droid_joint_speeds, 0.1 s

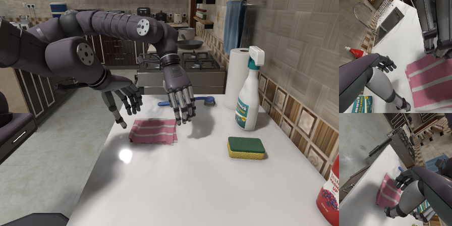R joints 6 34 39 119 -64 13 -11, 579 71 996, 35 0 -94, 11 99 4, 60, tips 15 5 140, 21 79 141, 4 80 140, -13 81 136, -27 83 121. L joints 27 57 61 75 -46 56 -50, 729 124 986, 13 5 -99, -23 97 2, 102, tips 15 17 140, 21 -101 140, 4 -100 140, -12 -101 136, -28 -104 121. Torso joints 537. Camera 713 -488 1306, -1 88 -47, 100 0 -1

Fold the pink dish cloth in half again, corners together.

[0.03, 0.12, -0.06, -0.07, -0.04, -0.11, -0.04, 0.68, 0.000, 0.000, 0.000, 0.000, 0.000, 0.000, 0.000, 0.000, 0.000, 0.000, 0.000, 0.000, 0.000, 0.000, 0.000, 0.07, 0.20, 0.21, -0.09, 0.09, 0.12, -0.52, 0.31, 0.000, 0.000, 0.000, 0.000, 0.000, 0.000, 0.000, 0.000, 0.000, 0.000, 0.000, 0.000, 0.000, 0.000, 0.000, 0.000]
